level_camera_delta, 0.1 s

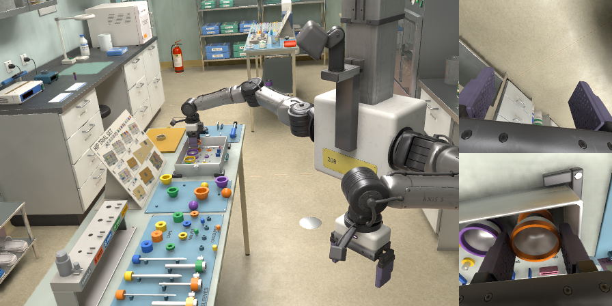R -231 812 1938, 0 100 0, 10 0 100, 57. L 218 600 718, 0 100 0, -63 0 78, 94. Base. Camera 864, -3 42 91, 100 8 0

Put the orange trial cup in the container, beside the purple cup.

R500511500500500500490 L500500500 B500500500
